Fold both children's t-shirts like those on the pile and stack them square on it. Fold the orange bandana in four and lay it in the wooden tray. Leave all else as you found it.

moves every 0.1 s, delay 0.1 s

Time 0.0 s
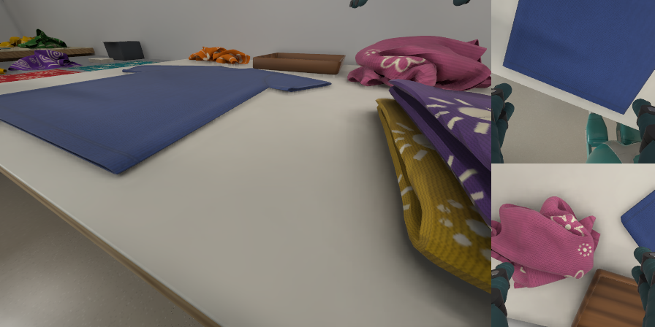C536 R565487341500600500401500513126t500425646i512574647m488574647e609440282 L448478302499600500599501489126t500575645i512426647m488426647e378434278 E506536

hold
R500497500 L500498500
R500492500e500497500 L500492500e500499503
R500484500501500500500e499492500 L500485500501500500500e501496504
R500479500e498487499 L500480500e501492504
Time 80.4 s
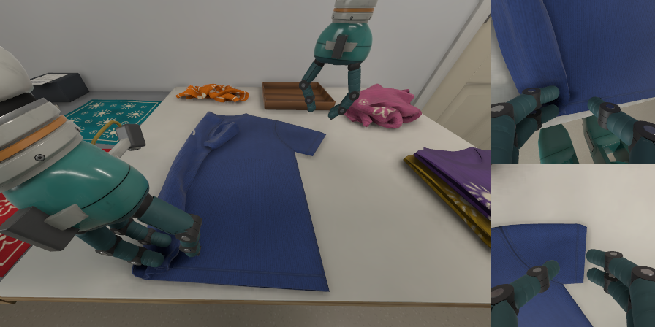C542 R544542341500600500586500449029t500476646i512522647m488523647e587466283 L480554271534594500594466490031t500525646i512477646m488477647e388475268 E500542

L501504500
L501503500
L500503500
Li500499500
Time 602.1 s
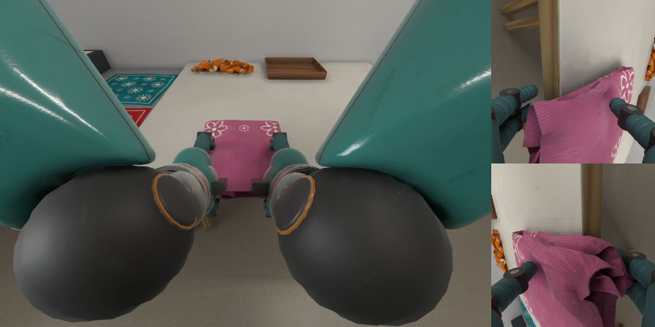C545 R514561304500564577499577436076t500451646i512544647m488544646e553467287 L486561303501564576501424564077t500548646i512455647m488454647e444468288 E500545

R500497498t500507500i500495500m500495500 L500497498t500493500i500505500m500505500
R500497498t500504500i500496500m500496500 L500497498t500497500i500505500m500505500
R500497498t500504500i500495500m500495500 L500498498t500494500i500505500m500505500
R500498498t500505500i500496500m500496500 L500498498t500496500i500504500m500505500
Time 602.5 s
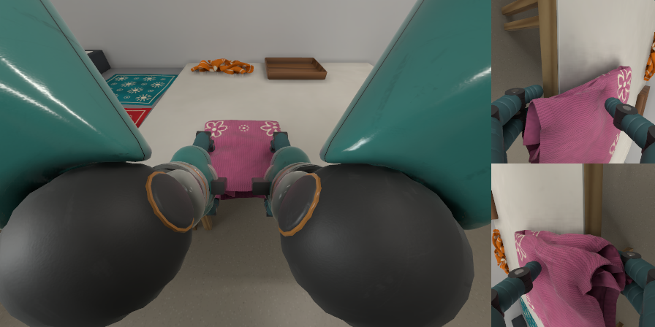C545 R514560303501564577499577436066t500457646i512540647m488540646e553466287 L486559302501564576501424564066t500543646i512460647m488460647e445467288 E500545

R500498497i500495500m500495500 L500498497t500496500i500505500m500505500
Rt500505500i500496500m500496500 L500498498t500495500i500504500m500505500
R500499498t500505500i500495500m500495500 L500499498t500495500i500505500m500505500
R500499497t500505500i500495500m500495500 L500499498t500495500i500505500m500505500
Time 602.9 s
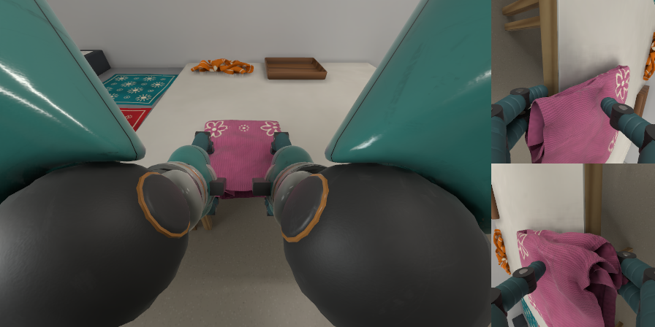C545 R514559302501564577499577436056t500462646i512535647m488535647e553465287 L486559301501565576501424565056t500539646i512465647m488465647e445466288 E500545

R500499497t500505500i500495500m500495500 L501499498t500495500i500505500m500505500
R499499498t500505500i500495500m500495500 L501499498t500494500i500505500m500505500
R500499498t500505500i500495500m500495500 L500499497t500494500i500505500m500506500
R500499498t500505500i500496500m500496500 L500499497t500494500
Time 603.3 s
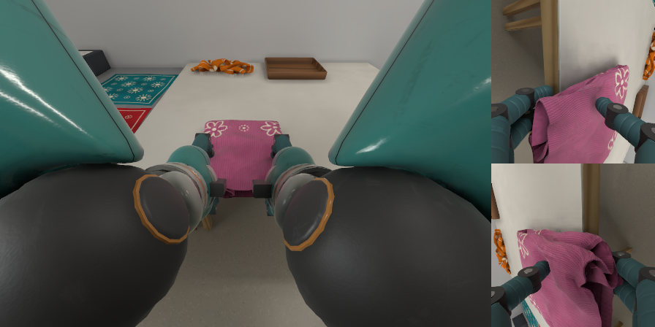C545 R514559301500564577499577436045t500467646i512529647m488529647e553466287 L486558300501564576501424564045t500532646i512471647m488470647e445466288 E500545

R500499498t500505500i500495500m500495500 Lt500494499i500505499m500505499
R500500498t500505500i500496500m500496500 L500500498t500486496i500511497m500510497
R500500497t500505499i500496499m500497499 L500500497t500480493i500516495m500516495
R500500497t500512496i500490497m500491497 L500500497t500482494i500515496m500515496
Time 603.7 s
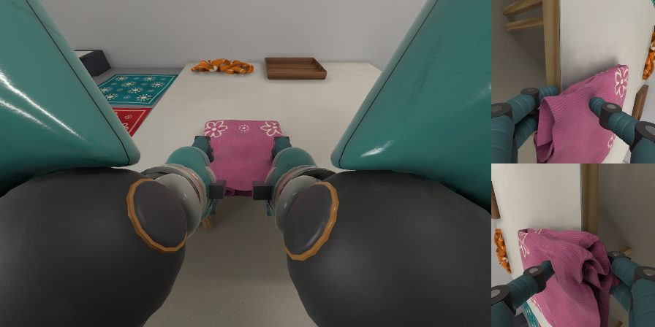C545 R514558300501564577499577436034t500473646i512524647m488524647e553466287 L486558299501564576501424564030t500524645i512477646m488477646e445466288 E500545

R500500497t500519493i500485495m500486495 L500500497t500487495i500511497m500512497
R500501497t500518494i500486496m500486496 L500501497t500492497i500508498m500509498
R500501497i500490497m500489498 L500501497t500492497i500507498
R500501497t500509497i500492498m500492499e496500499 L500501497t500491497i500507498m500508498
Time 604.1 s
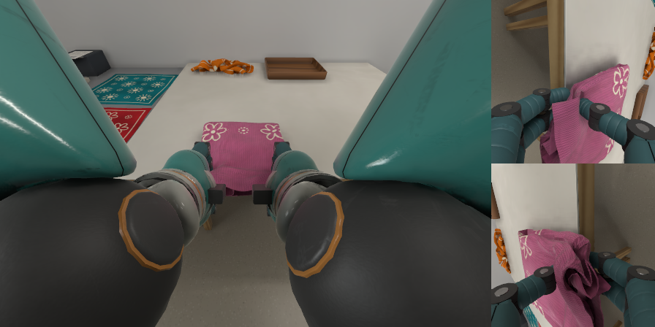C545 R514558298500564577499577436006t500489641i512512643m488512643e552466287 L486558297501564576501424564005t500511641i512489643m488489643e446467288 E500545

R500501497t500509497i500491498m500492499 L500501497t500490497
R500501498t500510497m500492498 L500501498i500508498
R500501498t500511496i500491497m500492497 L500501498t500489496m500509497
Rt500512495i500490497m500491497 Lt500488495i500509497m500510497
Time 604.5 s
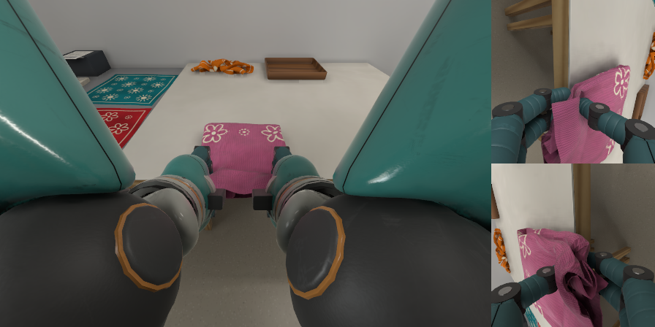C545 R514559297501564577499577436005t500489642i512511644m488510644e551467287 L486558296501564576501424564005t500511642i512490644m488489644e446468288 E500545

Li500509497
Rt500512495 Li500510497
Rt500513495i500489496m500490497 Lt500487494m500511496
R500500499t500513494m500490496 Li500510496
Li500510496
Rt500514494i500488496m500489496 L500499499t500486494
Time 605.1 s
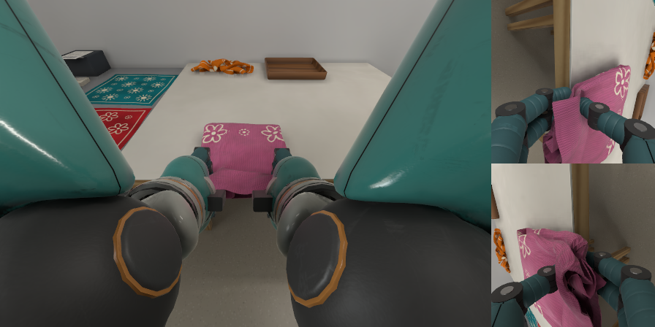C545 R514559297501564577499577436004t500489643i512510645m488510645e551467287 L486558296501564576501424564005t500512643i512490645m488490645e446468288 E500545

R500500500
Ri500488495
Rt500515493 Lm500511496
Ri500487495m500489495 Li500511496
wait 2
Lt500485493m500512495
L500500501
R500500500
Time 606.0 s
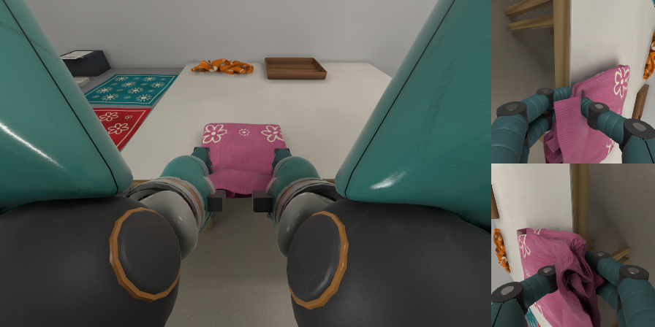C545 R514559297501564577499577436004t500489644i512510646m488510645e551467287 L486558296501564576501424564004t500512643i512491645m488490645e446468288 E500545

hold
L500500500
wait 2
R500497500 L500497500
R500493501499500500500 L500493501499500500500
R500490502498500500500 L500490502498500500500
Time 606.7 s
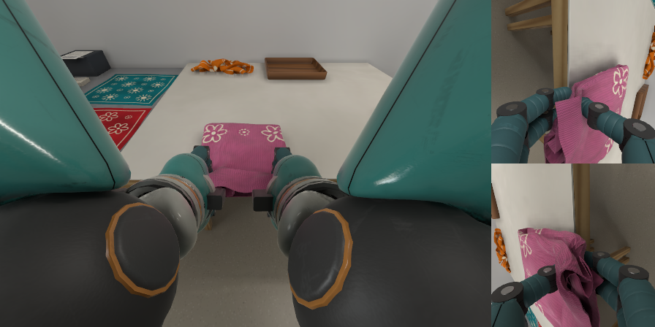C545 R514558297500564577499577436004t500489644i512509646m488509645e551466287 L486557296501565576501424565004t500512643i512491645m488490645e446468288 E500545

R500488503497500500500 L500487503497499500500
R500486503497500500500 L500486503497499500500i500511495e496481500
R500485503497500500500 L500485503498500500500e497480500
R501487502 L500487503498500500500
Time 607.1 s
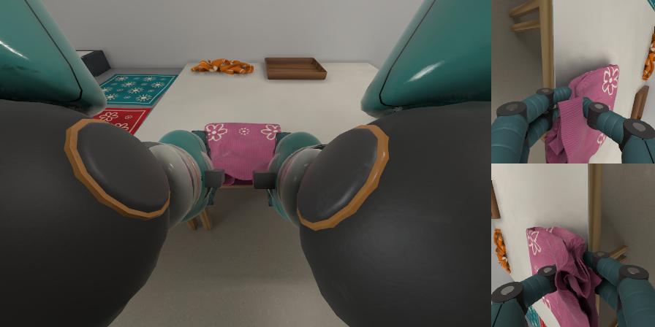C545 R514552298500567574499574433004t500489644i512509646m488509645e554460287 L486551297500568574501426568004t500512643i512491645m488490645e444461288 E500545

R500489502498500500500 L500490502498500500500
R500493502e501489499 L501493501498500500500
R500497501 L500497501
hold
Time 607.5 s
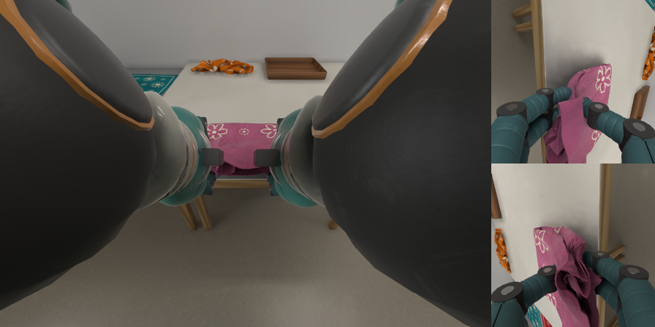C545 R514548299500569572499572431004t500489644i512509646m488509645e556454287 L486547298500570572501428570004t500511643i512491645m488490645e442455288 E500545

R500500500
hold
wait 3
R500496506498500500500 L500495505498500500500
R500491512496500500500 L500491511496500500500
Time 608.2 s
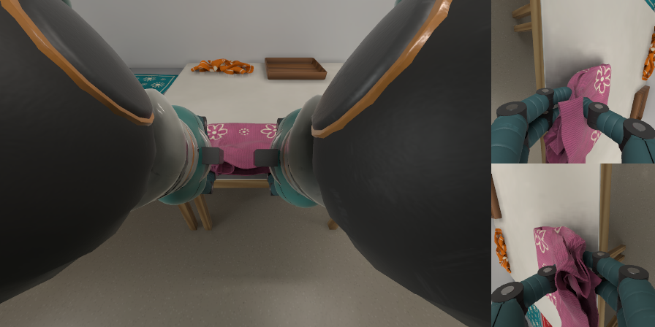C545 R514548299500570572499572430004t500489644i512509646m488509645e556454287 L486547298500570571501429570004t500511643i512491645m488490645e441455288 E500545

R500488514495500500500m500488495 L500488515496500500500
R500488514495500500500 L499488515495500500500
R501487516495500500500 L499486516495500500500e488478495
R501485517494500500500 L500485517494500500500e489477494
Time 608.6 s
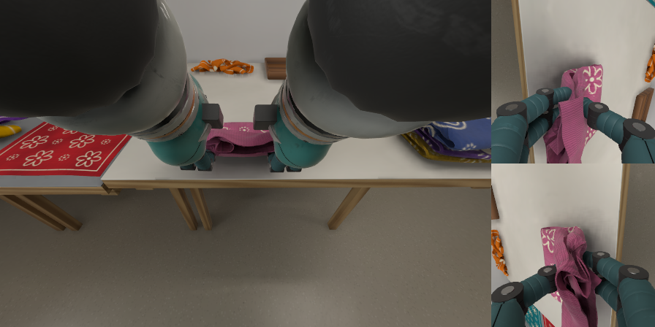C545 R514543305500575567499567425004t500489644i512509646m488509645e561446286 L485542304500575566501434575004t500511643i512491645m488490645e436448287 E500545

R500482517493500500500 L500482517493500500500e488476493
R500481518493500500500 L499480518493500499500e488476492
R500479520493500500500t500515493 L499478520493500499500
R500477521492500500500e508475490 L500476522492500500500
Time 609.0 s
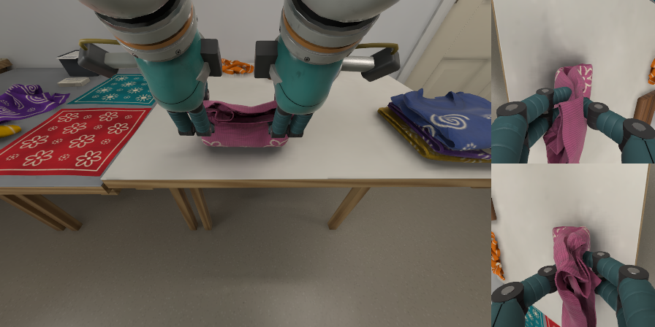C545 R515535313500581559499559419004t500489644i512510646m488510645e567436283 L485534312500581559501441581004t500511643i512491645m488490645e431437284 E500545

R501474522491500500500i500487494 L500474522492500500500
R501472522491500500500t500515493 L500472522492500500500
R500472520491500500500 L499471521491499500500
R500472517492500500500 L499471518491499500500
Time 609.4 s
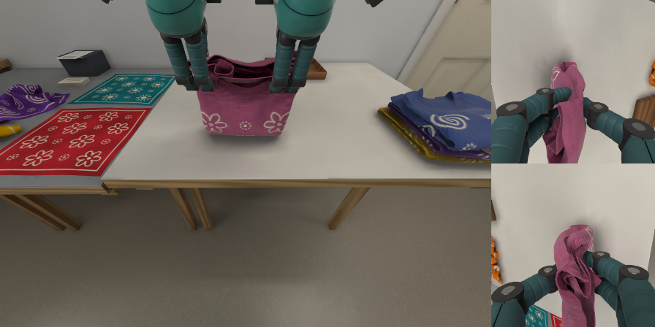C545 R515522323500589546499546411003t500489643i512510646m488510645e571425277 L485521323500589546501454589004t500511643i512491645m488490645e426426279 E500545

R500472512492500500500 L500472512492500500500
R501473506492500500500 L500473506492500500500
R501474500493500500500 L500474500493500500500
R500476496494500499500e503490493 L500475497494500499500
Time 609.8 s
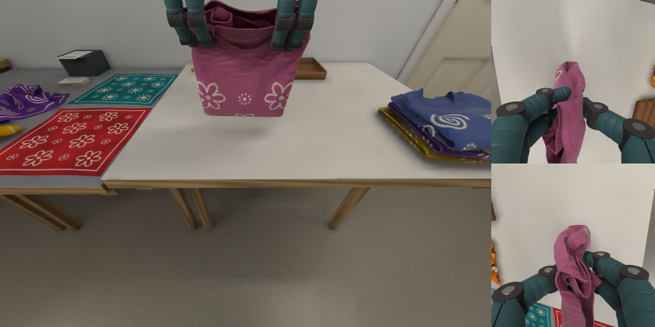C545 R515511326500593536499536407003t500490643i512510646m488510646e574422276 L486510326500593536501464593004t500511643i512490645m488489646e425423277 E500545

R500477494495500499500e502489493 L499477495495500500500
R500479493496500500500e503491494 L499479493496500500500
R501483492496500500500 L500483491496500500500
R501482491496500500500 L500482491496500500500
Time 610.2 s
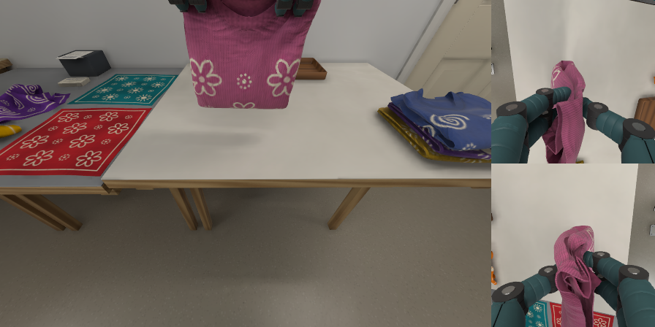C545 R515500323500596529499529404003t500490643i512510646m488510646e576417272 L485500322500596529501471596004t500511643i512490646m488489646e422419274 E500545

R500483490496500500500 L500484490496500500500
R500485490497500500500 L500485490497500500500e499491494
R500491494498500500500 L500491494
hold
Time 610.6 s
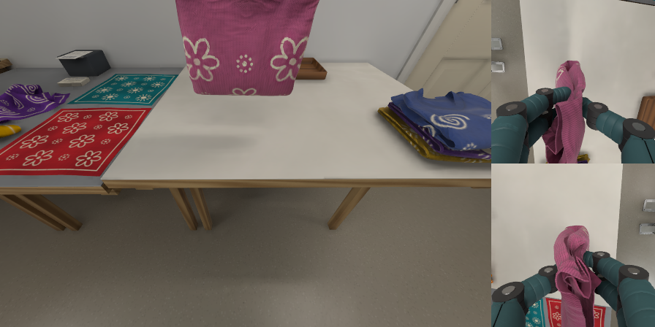C545 R515494319500597525499525403003t500490643i512510646m488510646e577415270 L485494319500597525501475597004t500510643i512490646m488489646e421416272 E500545

L500500500
hold
hold
hold
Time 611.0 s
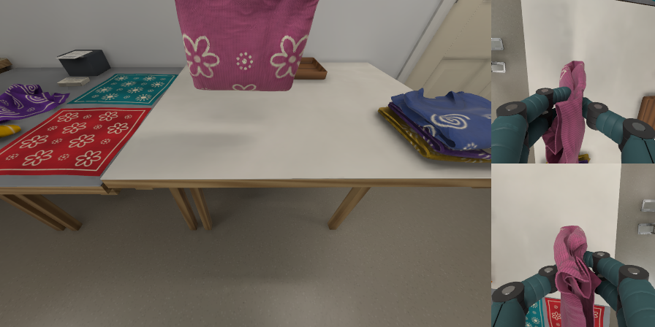C545 R515494319500597524499524403003t500490643i512510646m488510646e577415270 L485493318500597525501475597004t500510643i512490646m488489646e421415271 E500545

R500501501 L500501501
R500501502 L500501502
hold
hold
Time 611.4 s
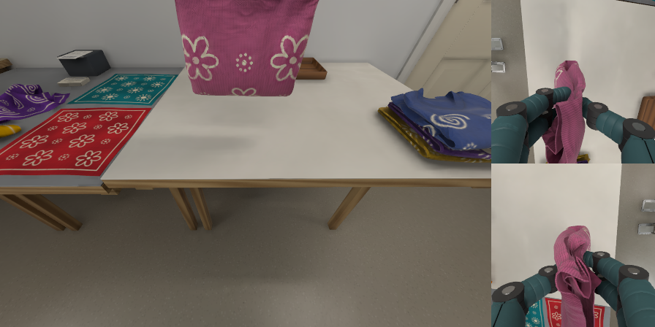C545 R515494320500597524499524403003t500490643i512510646m488510646e577415270 L485494319500597524501476597004t500510643i512490646m488489646e421416271 E500545

hold
hold
hold
hold
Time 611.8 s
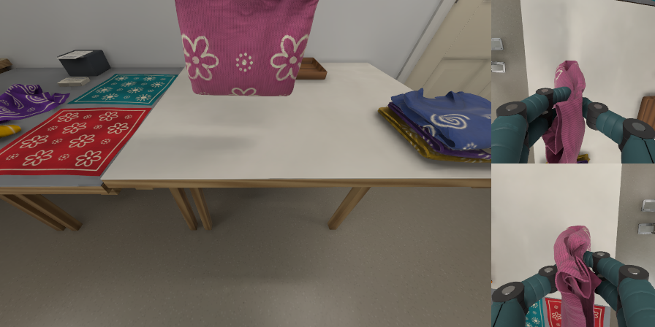C545 R515494320500597524499524403003t500490643i512510646m488510646e577415271 L485494319500597525501475597004t500510643i512490646m488489646e421416272 E500545

hold
hold
hold
hold
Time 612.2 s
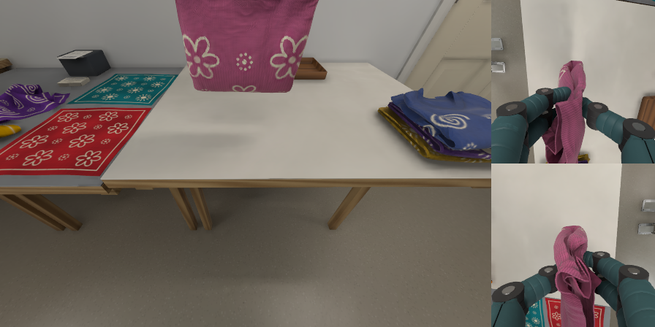C545 R515494320500597524499524403003t500490643i512510646m488510646e577415270 L485494319500597525501475597004t500510643i512490646m488489646e421416272 E500545

hold
hold
hold
hold
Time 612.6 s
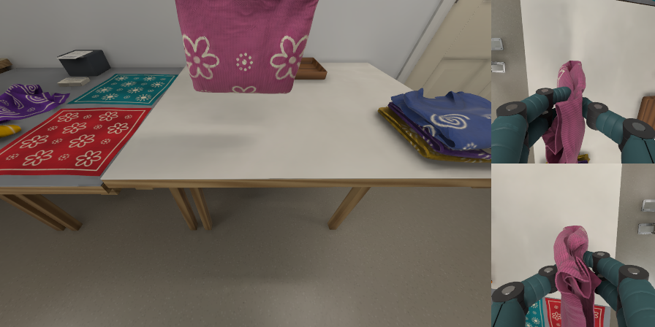C545 R515494320500597524499524403003t500490643i512510646m488510646e577415270 L485494319500597525501475597004t500510643i512490646m488489646e421416271 E500545

hold
hold
hold
R500500493499500500500 L500500494499500500500
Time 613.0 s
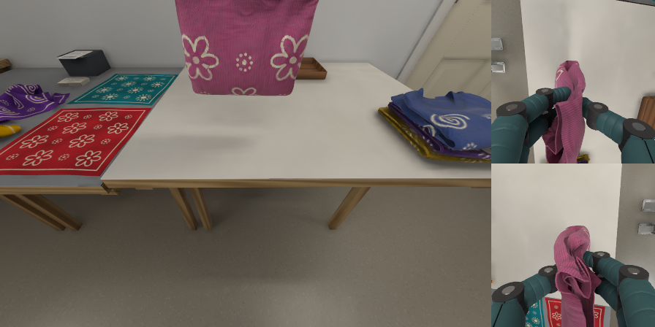C545 R515494320500597524499524403003t500490643i512510646m488510646e577415270 L485494319500597525501475597004t500510643i512490646m488489646e421416271 E500545

R500500487498500499500 L500500487497500500500
R500500483497500499500 L500500483497500500500
R500501481497500500500 L500500481497500500500
R501501479497500500500 L501500479496500500500
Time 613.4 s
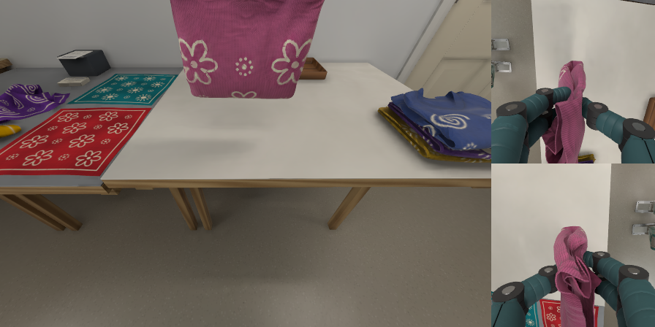C545 R515495314500598521499521402003t500490643i512510646m488510646e578414270 L485494313500598521501479598004t500510643i512490646m488489646e420415271 E500545

R501500477496500500500 L501500476496499500500
R500500474495500500500 L501500474496500499500
R499500472495500500500e502493494 L500500472495500499500
R499501471495500500500 L500501470495500500500
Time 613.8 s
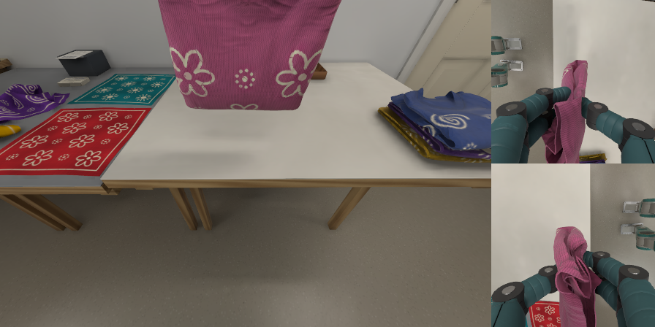C545 R515495303500599515499515401003t500490643i512510646m488510646e580413268 L485494302500599516501484599004t500510643i512490646m488489646e418413269 E500545

R500500470495500500500 L500501470495500500500
R501500470495500500500 L501501470495500500500e498494494
R500500472496500500500 L501500472495500500500e499494494
R500501474496500500500 L501500473495500500500e498496496
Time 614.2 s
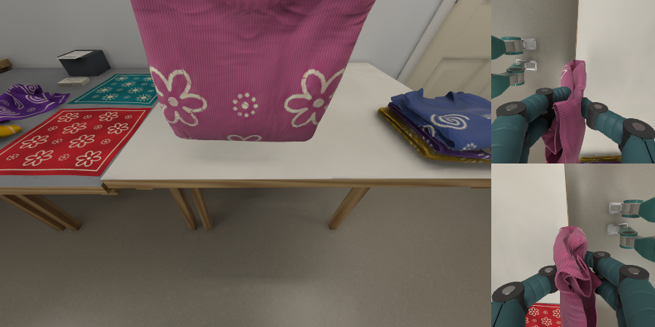C545 R515495289500600509499509400003t500490643i512510646m488510646e581410265 L485494288500600509501491600004t500510643i512490646m488489646e416412266 E500545

R500502476496500499500 L500501475495500500500e498498497
R500501479496500499500 L500501479496500500500
R500499481496500500500 L501499481497500499500
R500501482 L501501482497500499500
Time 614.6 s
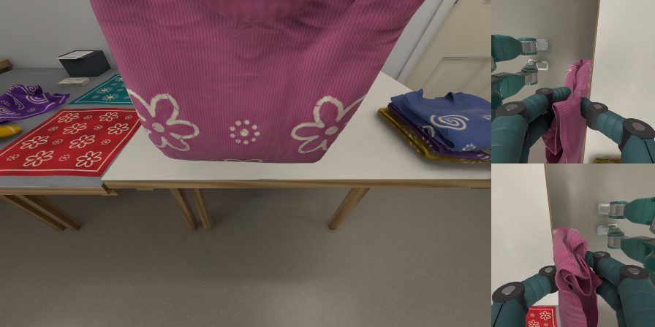C545 R514496279501600503499503400003t500490643i512510646m488510646e581409263 L485495278500600503501497600004t500510643i512490646m488489646e416410265 E500545

R500500485498500500500 L501500486497500500500
R500500492498500500500 L500500492
R500500498
L500500500
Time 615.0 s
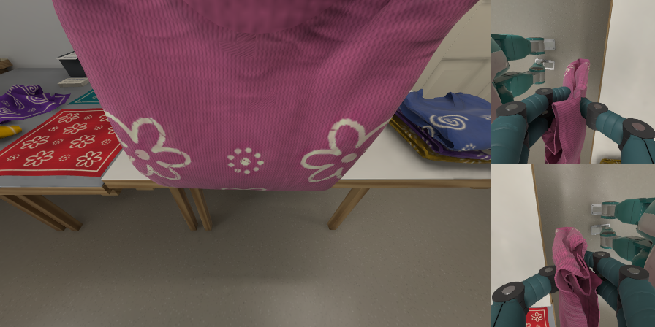C545 R514496274500600500499500400003t500490643i512510646m488510646e582408263 L485495273500600500501500600004t500510643i512490646m488489646e415410264 E500545

hold
hold
hold
R500499500 L500499500
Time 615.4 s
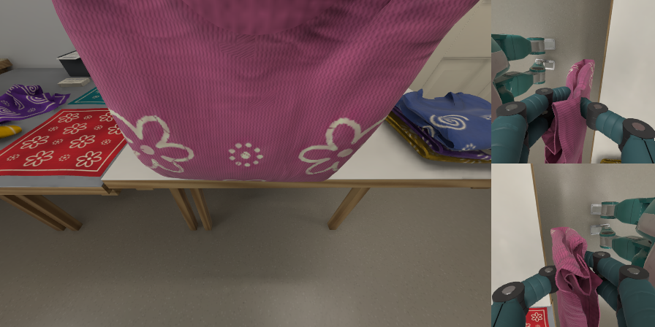C545 R514496274500600500499500400003t500490643i512510646m488510646e582408263 L485495273500600500501500600004t500510643i512490646m488489646e415410264 E500545

R500498501 L500498500
hold
hold
hold
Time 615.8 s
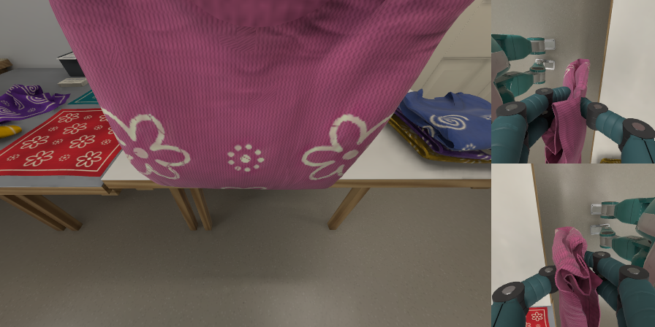C545 R514495274500600500499500400003t500490643i512510646m488510646e582408263 L485494273500600500501500600004t500510643i512490646m488489646e415410264 E500545

hold
B501499500
B502496500
R500500500 B502493500
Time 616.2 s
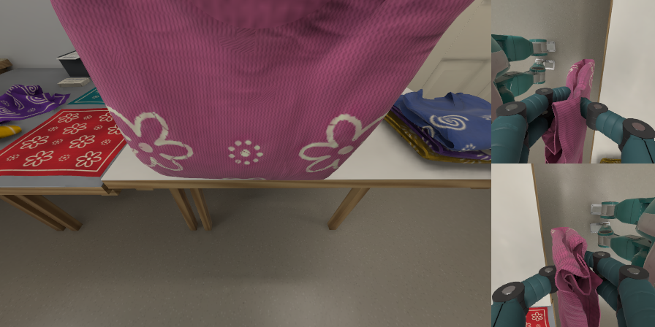C545 R514495274500600500499500400003t500490643i512510646m488510646e582408263 L485494273500600500501500600004t500510643i512490646m488489646e415410264 E500545

B503490500
L501500500 B505487500
B506485500
B506482500
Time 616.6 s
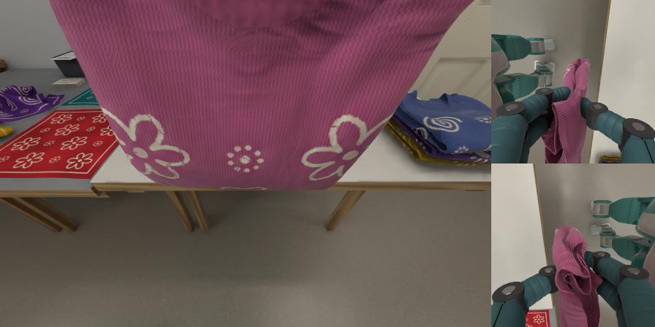C545 R514495274500600500499500400003t500490643i512510646m488510646e581408263 L485494273500600500501500600004t500510643i512490646m488489646e414410264 E500545

B507479500
B509477500
B510475500
B510472500
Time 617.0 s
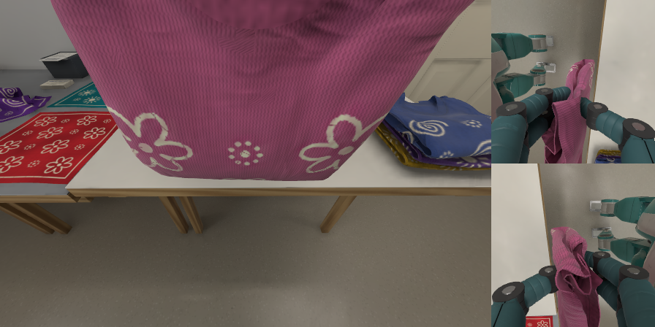C545 R514495274500600500499500400003t500490643i512510646m488510646e581408262 L485494273500600500501500600004t500510643i512490646m488489646e414410264 E500545

B510470500
B511469500
B512467500
B513466500
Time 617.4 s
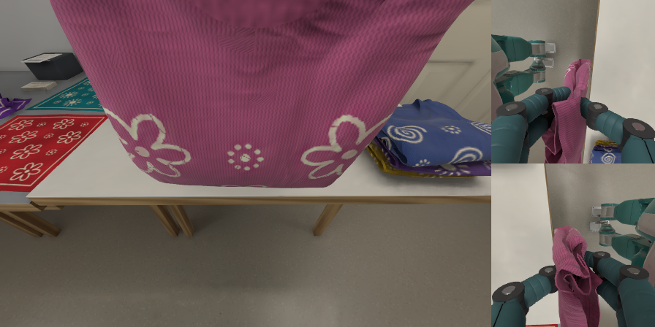C545 R514495274500600500499500400003t500490643i512510646m488510646e582408263 L485494273500600500501500600004t500510643i512490646m488489646e415410264 E500545

B513464500
B513463500
B514462500
B514462500
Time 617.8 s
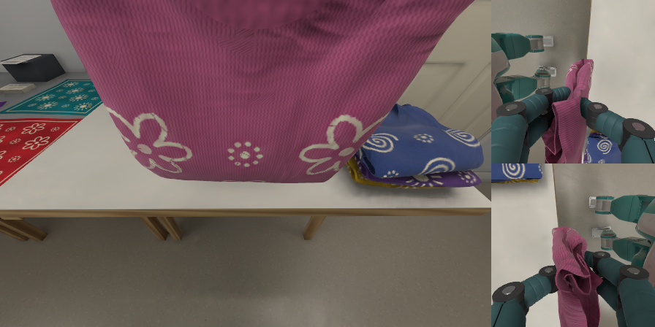C545 R514495274500600500499500400003t500490643i512510646m488510646e580408262 L485495273500600500501500600004t500510643i512490646m488489646e413410263 E500545

B514462500
B514461500
B514461500
B514461500
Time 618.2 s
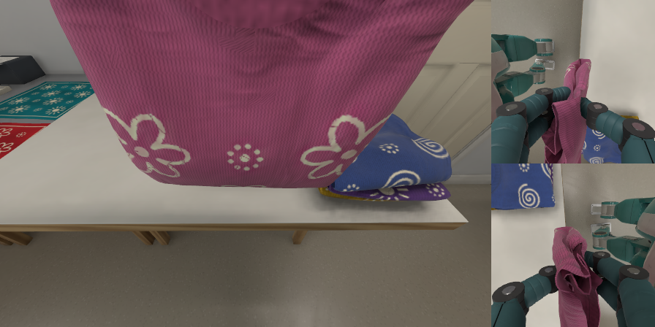C545 R514495274500600500499500400003t500490643i512510646m488510646e582408263 L485494273500600500501500600004t500510643i512490646m488489646e415410264 E500545

B514462500
B514463500
B513464500
B513465500
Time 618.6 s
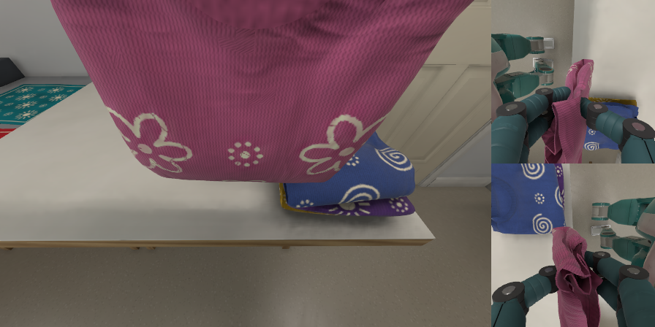C545 R514495274500600500499500400003t500490643i512510646m488510646e580408262 L485494273500600500501500600004t500510643i512490646m488489646e413410263 E500545

B512466500
B512467500
B511469500
B510471500
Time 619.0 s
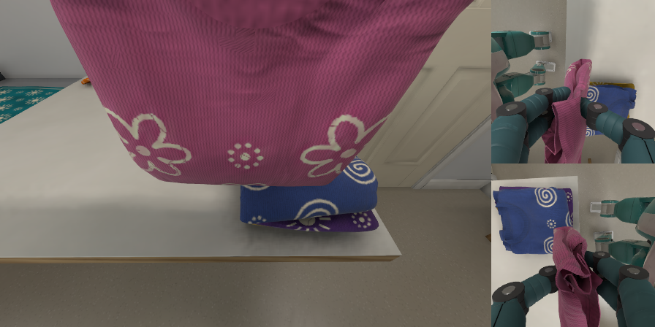C545 R514495274500600500499500400003t500490643i512510646m488510646e580408262 L485494273500600500501500600004t500510643i512490646m488489646e413410263 E500545

B510474500
B509476500
B508478500
B507480501
